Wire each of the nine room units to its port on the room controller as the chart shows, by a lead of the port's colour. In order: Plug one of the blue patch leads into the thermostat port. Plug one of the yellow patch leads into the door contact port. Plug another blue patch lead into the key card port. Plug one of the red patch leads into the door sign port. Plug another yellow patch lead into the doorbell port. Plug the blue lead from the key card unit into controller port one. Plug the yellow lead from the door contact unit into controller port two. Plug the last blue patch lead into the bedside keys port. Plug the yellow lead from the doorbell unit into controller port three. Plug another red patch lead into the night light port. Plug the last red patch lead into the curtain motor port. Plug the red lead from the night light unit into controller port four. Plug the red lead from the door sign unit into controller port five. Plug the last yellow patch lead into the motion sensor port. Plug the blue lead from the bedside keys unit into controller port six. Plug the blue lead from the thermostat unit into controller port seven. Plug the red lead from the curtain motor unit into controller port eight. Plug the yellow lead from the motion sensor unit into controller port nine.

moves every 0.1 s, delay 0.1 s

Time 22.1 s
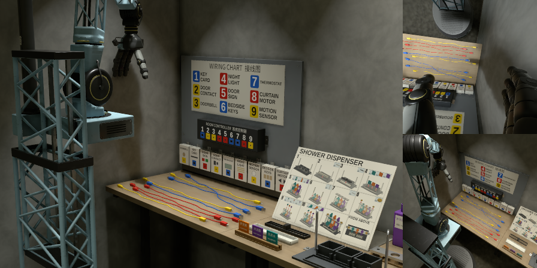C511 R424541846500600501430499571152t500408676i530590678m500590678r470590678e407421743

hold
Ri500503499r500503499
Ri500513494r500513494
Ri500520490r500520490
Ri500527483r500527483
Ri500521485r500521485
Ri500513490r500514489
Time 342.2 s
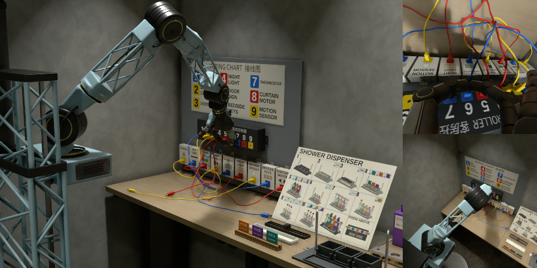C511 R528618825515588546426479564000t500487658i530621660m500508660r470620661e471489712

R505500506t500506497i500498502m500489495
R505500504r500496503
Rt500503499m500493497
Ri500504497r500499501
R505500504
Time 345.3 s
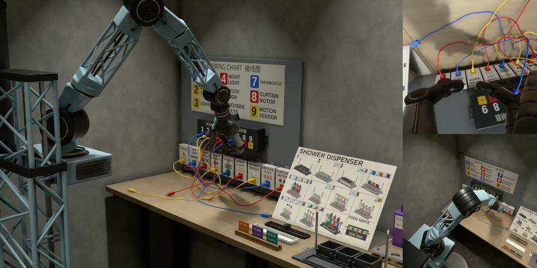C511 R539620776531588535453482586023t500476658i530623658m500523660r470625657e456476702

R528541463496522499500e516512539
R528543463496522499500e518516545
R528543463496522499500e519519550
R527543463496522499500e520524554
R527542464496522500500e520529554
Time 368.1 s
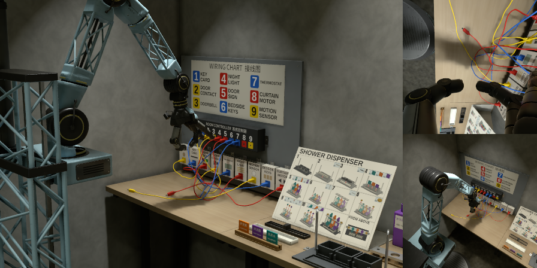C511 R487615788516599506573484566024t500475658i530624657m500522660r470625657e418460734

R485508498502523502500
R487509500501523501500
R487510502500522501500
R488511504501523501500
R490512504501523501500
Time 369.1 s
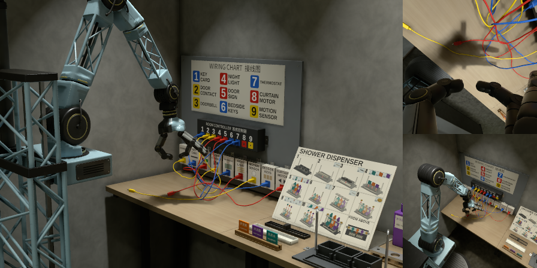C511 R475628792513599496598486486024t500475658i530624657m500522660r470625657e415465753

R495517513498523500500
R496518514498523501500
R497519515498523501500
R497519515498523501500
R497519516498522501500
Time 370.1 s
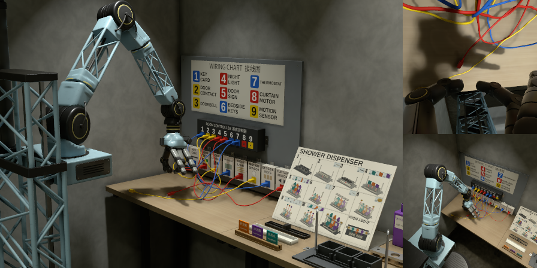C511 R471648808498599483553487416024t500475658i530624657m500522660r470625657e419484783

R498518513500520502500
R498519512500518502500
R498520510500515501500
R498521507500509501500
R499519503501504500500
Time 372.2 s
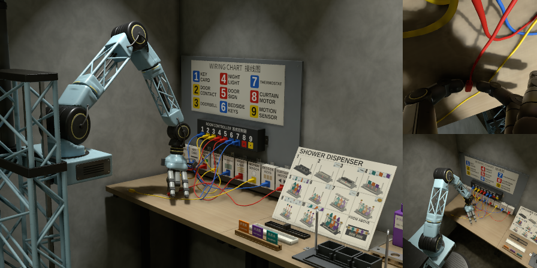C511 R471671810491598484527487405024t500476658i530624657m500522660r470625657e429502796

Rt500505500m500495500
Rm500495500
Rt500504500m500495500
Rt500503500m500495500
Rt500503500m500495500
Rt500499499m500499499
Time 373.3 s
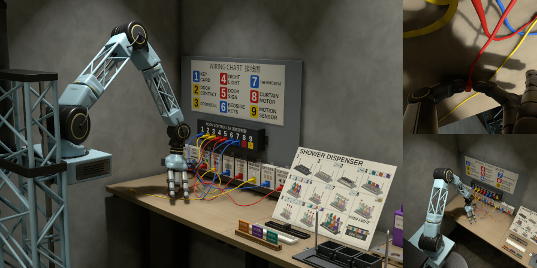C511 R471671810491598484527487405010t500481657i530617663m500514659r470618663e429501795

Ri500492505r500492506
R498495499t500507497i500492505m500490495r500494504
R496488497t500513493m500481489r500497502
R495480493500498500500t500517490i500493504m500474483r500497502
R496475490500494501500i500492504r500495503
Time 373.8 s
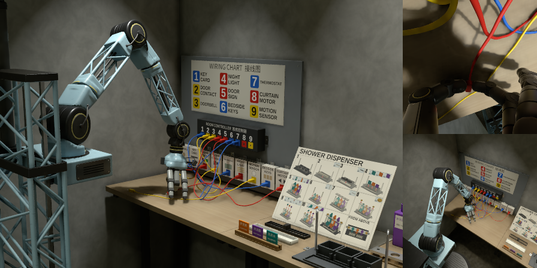C511 R470668809491598484528487405008t500482657i530606670m500513659r470609669e427497793

R499474488500489502500t500517490i500492504m500474484
R502477486500485502500i500494503r500495503
R504480486500484502500i500496502r500496502
R504481486500483502500
R504481486500483501500i500498501m500474483r500497501e500484481
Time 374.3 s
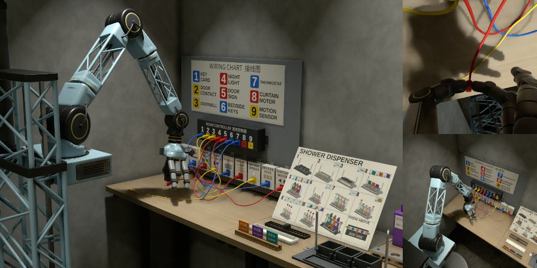C511 R470656803492598483550489414007t500482657i530596675m500513659r470602673e425487783

R504481487500482501500r500497501
R505482487500482500500r500496502
R505483488500482499500r500495502
R504483488500482499500
R503484488500482499500
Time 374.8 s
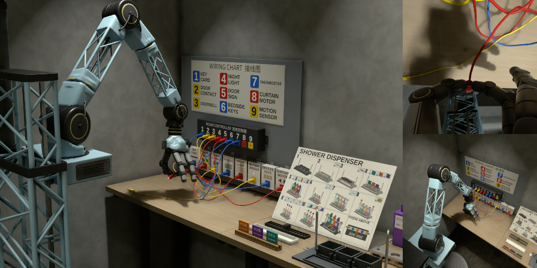C511 R473646796499598482575489435007t500482657i530595676m500513659r470596676e422479774

R504484489501482498500
R504485489501481498500
R504485489502481498500
R504486489502481498500
R505486490502481498500
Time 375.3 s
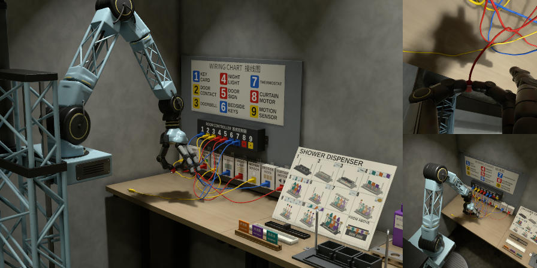C511 R475638790508599486593487465007t500482657i530595676m500513659r470594676e419471763

R505486491502481498500
R506487491501482499500
R507488492501481499500
R508489493501481499500
R509489494501481499500
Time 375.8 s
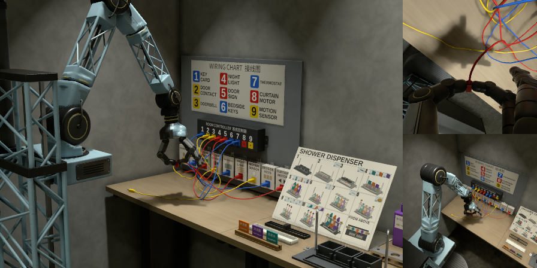C511 R478631785515599493599485500007t500482657i530595676m500513659r470594676e417465752

R510490495500481499500
R510491497500481499500
R510492497500481498500
R511492497500481498500
R512493498500481498500
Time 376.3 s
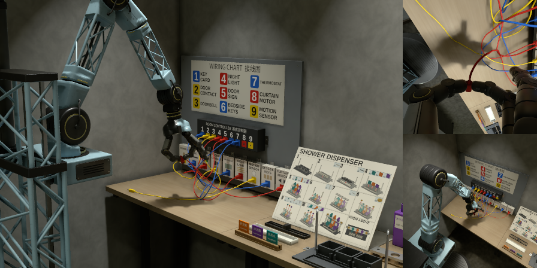C511 R484626783519598499592482534007t500482657i530595676m500513659r470594676e418463743

R513494499500481498500
R513495500499481498500
R513495501499481497500
R514495502500481497500
R514495502500482497500
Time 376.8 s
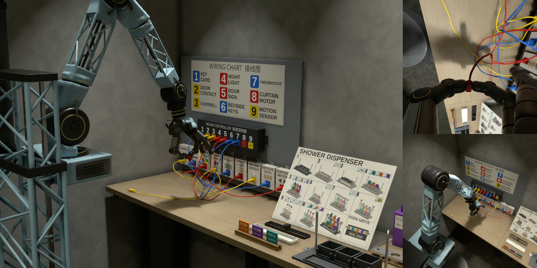C511 R491623784523597505573479565007t500482657i530595676m500513659r470594676e422462737

R515495502500482497500
R515496503500481496500
R515496503500481496500
R515497504500481496500
R515497505501481496500
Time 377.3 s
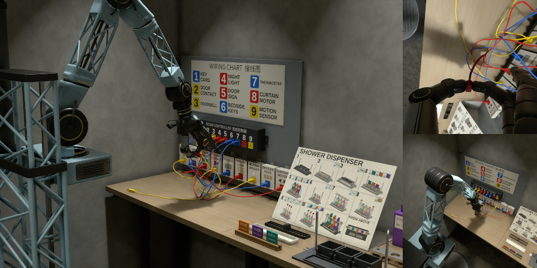C511 R499620785526596513545476586007t500482657i530595676m500513659r470594676e427463731

R515497506501481497500
R516496506501481496500
R517497507502481496500
R516498507502481496500
R517498507502482496500
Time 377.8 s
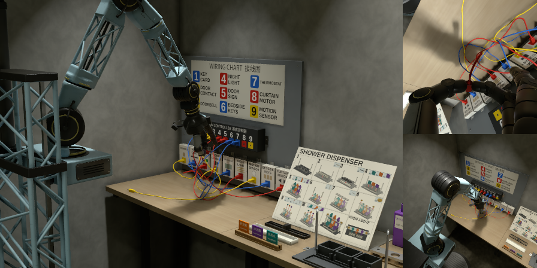C511 R508618789527593525506473596007t500482657i530595676m500513659r470594676e436465721

R517498509503482496500
R517499510503481496500
R518499509503481496500
R517499510504481496500
R517499510504481496500
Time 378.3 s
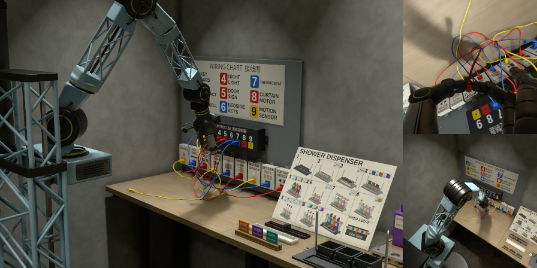C511 R517618794524590536474471592007t500482657i530595676m500513659r470594676e450472706

R517499509504482497500
R517499510505483497500e535532458
R516499509505484497500e534534459
R516499508504485498500e531534465
R515499510504486498500e528534471
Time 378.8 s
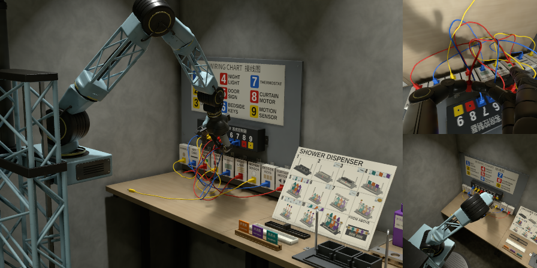C511 R525617799516587548445468577007t500482657i530595676m500513659r470594676e467488687

R514500510504489499500e523530480
R513500509502493499500e518523490
R509500508501496500500e512514497
R505500505
R501500501
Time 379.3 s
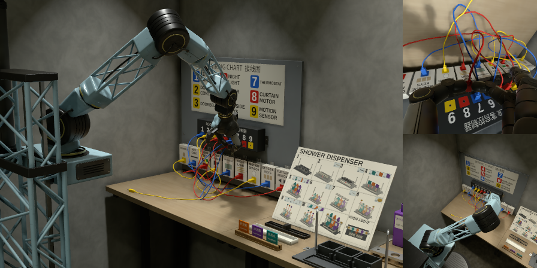C511 R532617804509585553433466566007t500482657i530595676m500513659r470594676e475498682

hold
hold
Rt500518489i500514492m500475484r500514493
Ri500517491r500517491
Ri500516490r500516490
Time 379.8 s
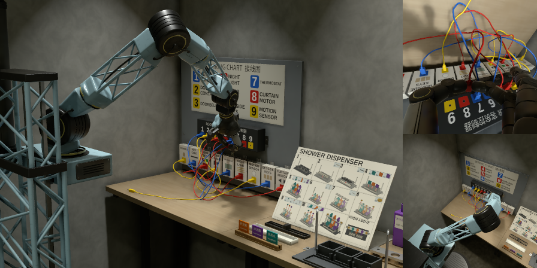C511 R532617804509584553434466566007t500482658i530606670m500513659r470605671e475498682

Ri500516489r500516489
Ri500514489r500515489
Ri500510492r500511491
Ri500506495r500506494
Rr500503497
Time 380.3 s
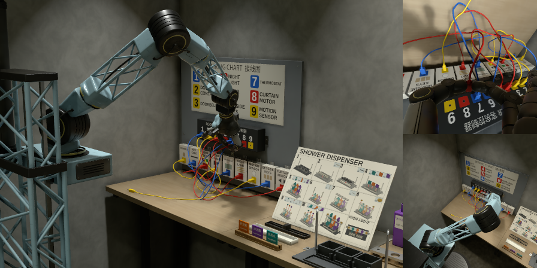C511 R532617804509584553434466566007t500483658i530624658m500513659r470623658e475498682

hold
hold
R506499504
R512499508500501500500
R516500510500502500500
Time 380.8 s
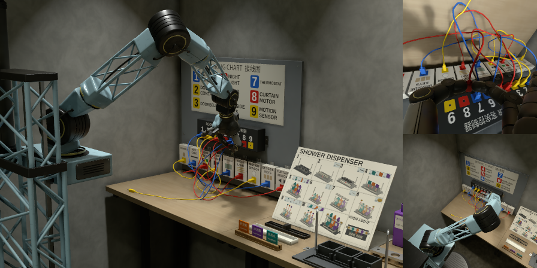C511 R533616805509584553434466566007t500483658i530626656m500513659r470624657e476499683

R516500511500502499500
R516499510500502499500
R515499510
R512500508
R508500506
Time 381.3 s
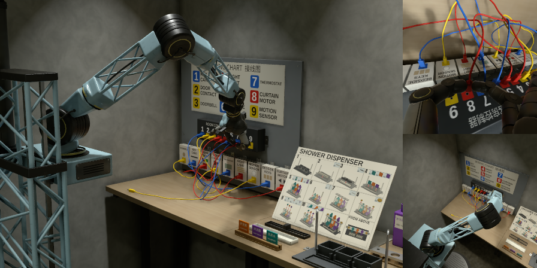C511 R542616811511584553435466568007t500483658i530626656m500513659r470624657e480502688

R504500504501502499500
R502500502501503498500
R501499501499502500500
R502498502498500502500
R503499502499499501500
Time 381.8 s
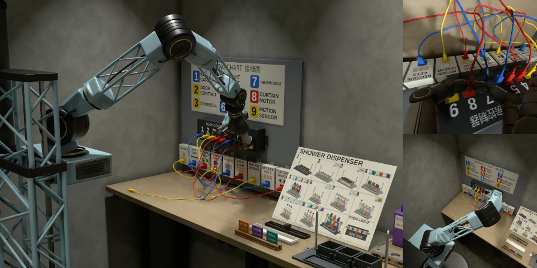C511 R543616812512585552437466570007t500483658i530626656m500513659r470624657e480502691

R502500501501498499500
hold
R501500501
hold
hold
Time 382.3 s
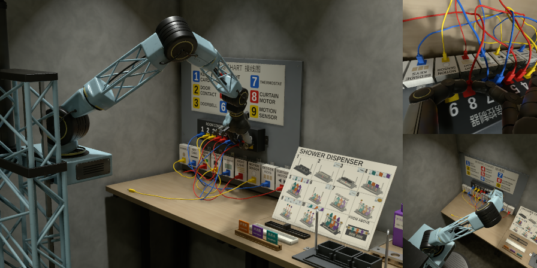C511 R544616812512584552436466569007t500483658i530626656m500513659r470625657e481503690

R501500502
R502501502
R502501503
R503501503
R503502504
R503502504
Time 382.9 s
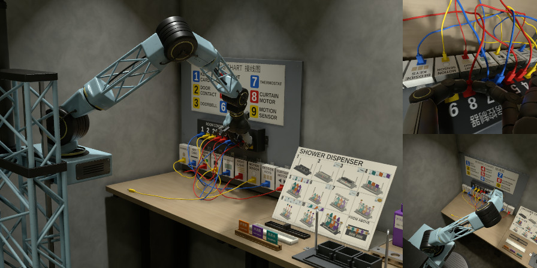C511 R544616812512584553436466569007t500483657i530626656m500513659r470625657e481503690

R504502505r500504496
R505501505r500506494
R506501505
R506502506r500505495
R505502505
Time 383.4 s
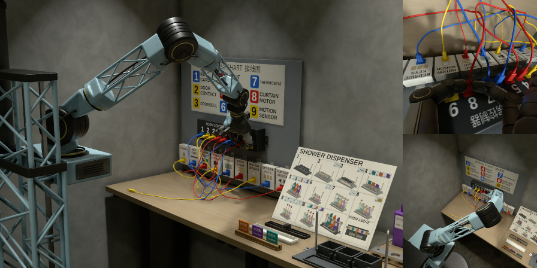C511 R545617813512584553435466568007t500483657i530626656m500513659r470629653e482504691

R505501505
hold
hold
R503500503
R501499502
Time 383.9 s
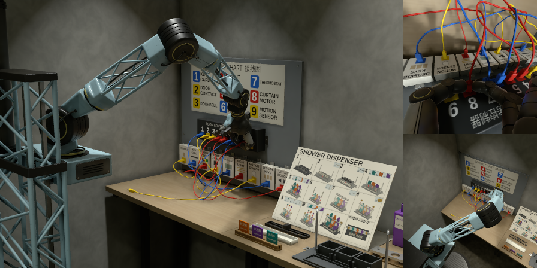C511 R545617813512584553435466568007t500483657i530626656m500513659r470630651e482504691

R501499501
R500499500
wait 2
Rt500509495m500486493r500498502
Rt500500499m500499500r500500501
Rt500499500m500500501
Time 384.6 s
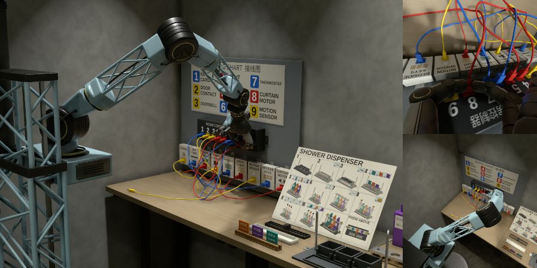C511 R545616813512584553435466568009t500482658i530626656m500514660r470630652e482504691

Rm500500499
Rt500500499m500500499
Rt500499499m500500499
Rt500495500m500504500
Rt500493500m500508500r500499501
Ri500499501r500498502
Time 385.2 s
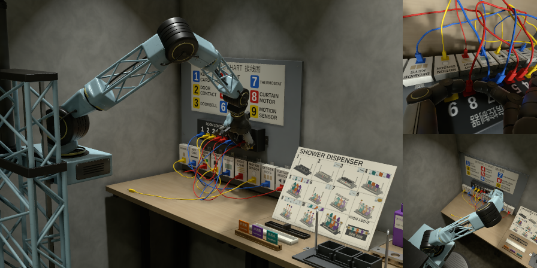C511 R545617813512584553435466568019t500477658i530626656m500519660r470630652e482504691

Rt500498500m500504500r500497503
Rt500501500m500501500
R501500500r500497503
Rm500499500
Rr500497503
Rr500497503
Rr500496503
Rr500496504
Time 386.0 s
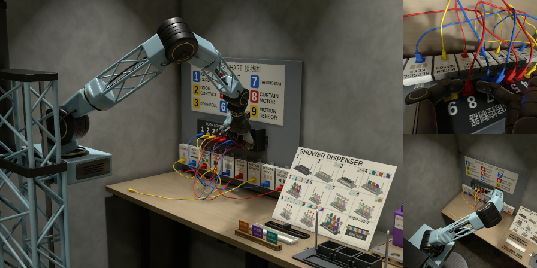C511 R545616813512584553435466568023t500476658i530625657m500522660r470628654e482504690

Rr500493506
Rr500491507
Rr500491507
Rr500491507
R499498497r500494505
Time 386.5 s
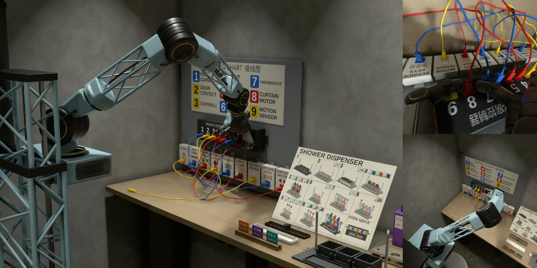C511 R545616813511584553434466567023t500476658i530625657m500522660r470625656e482504690

R495493491r500495504
R491488484499504499500r500496504e485483491
R486484479498506496500r500500501e473469493
R484483477498508494500r500503498
R486487481498510493500r500504497
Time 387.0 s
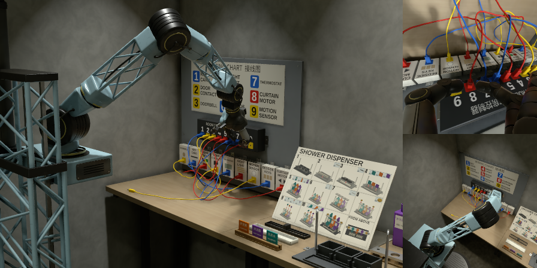C511 R540610805520584551438471573023t500476658i530625657m500522660r470622660e471492687

R490492484497510493500
R492493487497509492500
R492494489497508493500
R494495491498506495500
R497497494498505497500
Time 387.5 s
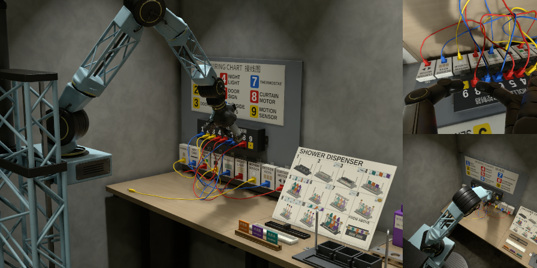C511 R536606798537582543448480583023t500476658i530625657m500522660r470625657e452473703

R498498494498505497500
R496498495498504497500
R496496495498504497500
R497497493498504497500
R496498495498504497500
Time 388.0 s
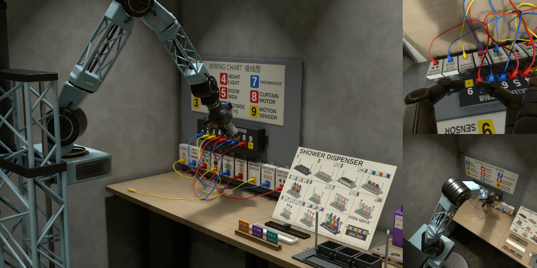C511 R534605795545581538453485587023t500476658i530625657m500522660r470625657e441467715

R496497496498504497500
R496498495498504497500
R494499496498503497500
R494498497498502497500
R494498497498502497500
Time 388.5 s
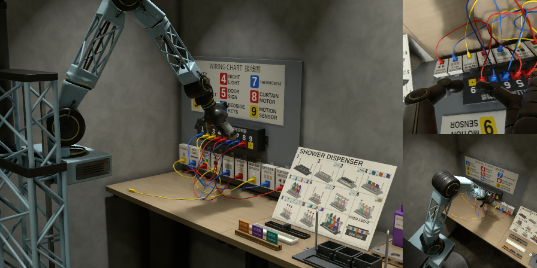C511 R532604793551579534457489590023t500476658i530625657m500522660r470625657e431464728

R493500496498502498500
R493499497498502498500
R494499496498502498500
R494499497498502497500
R494500497498502497500
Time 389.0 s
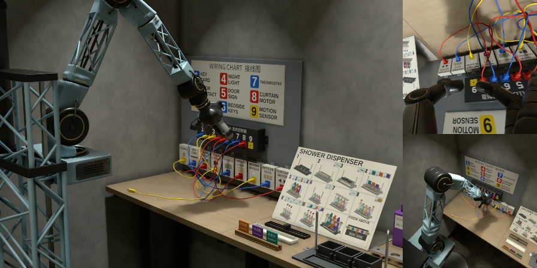C511 R529604791555578530460493591023t500476658i530625657m500522660r470625657e422462738

R493499497498502497500e484499516
R493499496499502498500e486500513
R495499495499502498500e485500515
R483504499498498497500e482500515
R462512503496491496500e478498512
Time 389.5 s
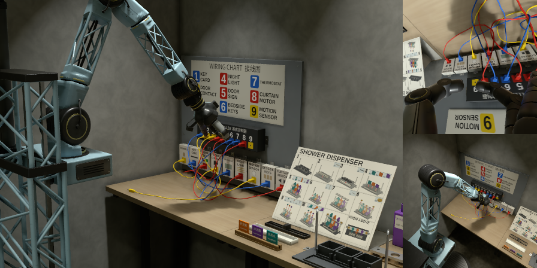C511 R524604789559576527461497592023t500476658i530625657m500522660r470625657e414462745

R448519506496484497500e482497506
R446522510497480499500
R452524513498478501500
R456523515498477502500
R458522516498476503500
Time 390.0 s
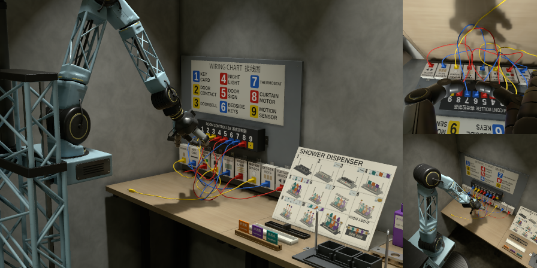C511 R495616796546577544428504570023t500476658i530625657m500522660r470625657e411461746

R460522516498477504500
R462522516499477505500
R463522517498477505500
R464522517498477504500
R464522517498477504500
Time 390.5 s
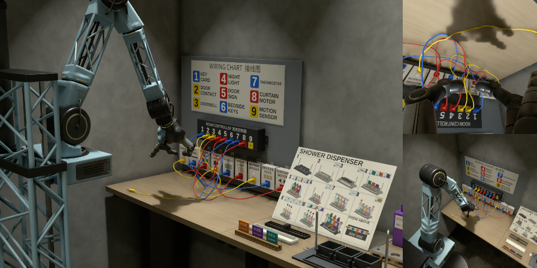C511 R476627804524581554408502538023t500476658i530625657m500522660r470625657e419464748

R465522516497477504500
R465522517497477504500
R465522517497477504500
R466521517496477503500e512514521
R466521517496477503500e509514523
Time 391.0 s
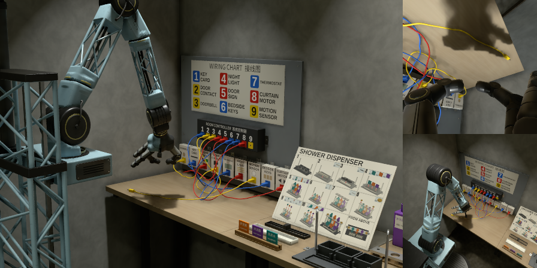C511 R457639813497585552400498497023t500476658i530625657m500522660r470625657e426471757

R465521517496477502500
R465522517496477502500
R466521517496478501500
R465521517496478501500
R466521516496478501500
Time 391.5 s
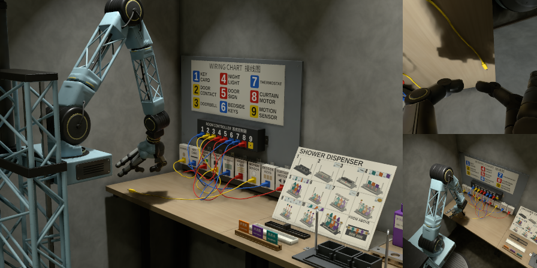C511 R437650822475588540410494457023t500476658i530625657m500522660r470625657e428479770

R468521515496479500500
R471521514496481500500
R477521511497486500500
R488520506499493500500
R496515502500497500500
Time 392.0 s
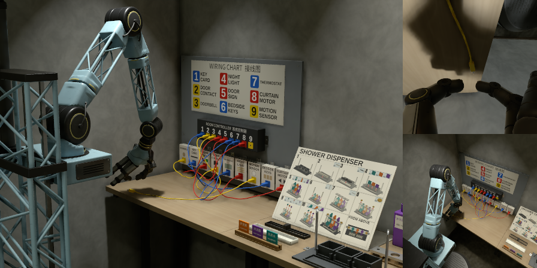C511 R424662828465590526426491433023t500476658i530625657m500522660r470625657e426488784

hold
R500501500
hold
hold
R500502499500498500500
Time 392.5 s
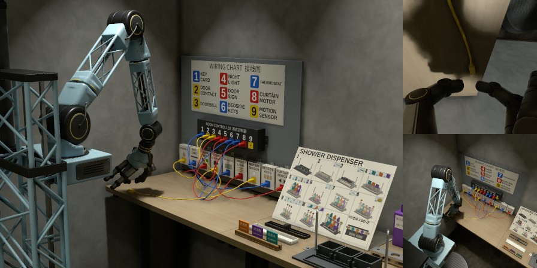C511 R424663828465590525427491433023t500476658i530625657m500522660r470625657e427490785

R500503497500495500500
R501504497500493500500
R501504496500492500500
R501505496500491500500
R501505496500491500500
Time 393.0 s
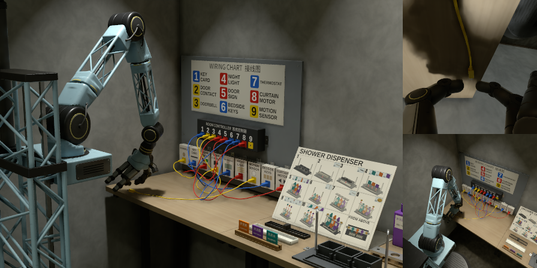C511 R424665826462590521436491424023t500476658i530625657m500522660r470625657e428492787

R501505497500492500500
R501505497499492500500
R501505497499492500500
R501506497500493500500
R501508497500495500500
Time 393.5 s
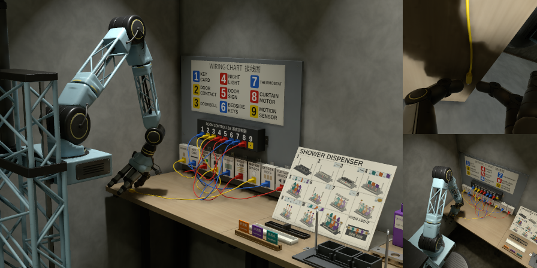C511 R424668824460590515448491415023t500476658i530625657m500522660r470625657e428495790

R500510498500497500500
R500510499500498500500
R500509499
hold
R500503500
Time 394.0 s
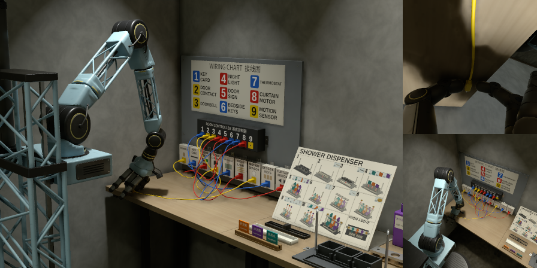C511 R424672824459590513451491413022t500476657i530625657m500522660r470625657e430499792

Rt500499501
R500502499t500499502
Rt500500502m500499500
Rt500503502m500496501
Rt500504501
Rm500495500
Rt500503501m500494500
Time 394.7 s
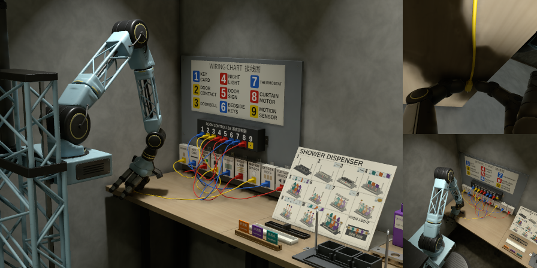C511 R425673824460590514451491413016t500479657i530625657m500518661r470625657e430499792

Rm500495500
Rt500502501m500495500
Rt500499501i500499501m500498499
Rt500500499i500496503m500496497r500497503
Ri500493506m500496497r500493506
Rt500502500i500493506m500495498r500491508
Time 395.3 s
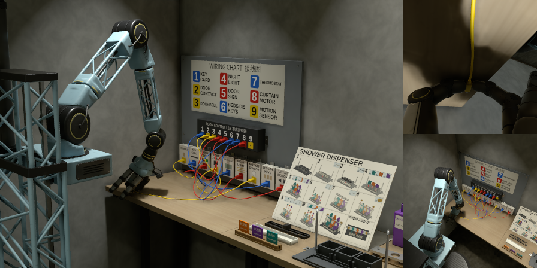C511 R425673824460590514451491413010t500480656i530622659m500513660r470623658e430499792

Ri500492506r500492506
Ri500492506r500493505
Ri500492506
Ri500492505r500501499
R499500500t500504499i500496503m500493496r500504497
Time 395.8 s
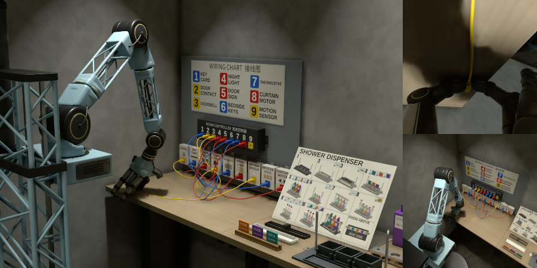C511 R425673824460590514451491413009t500481656i530611668m500513660r470607671e430499792

R500493501t500509496i500499500m500485491r500506496
R503483503t500515492i500499501m500476484
R515475512t500513494i500497502m500480488r500502498
R526472522t500509496i500493504m500486492r500497502
R532466526500502500500i500496502
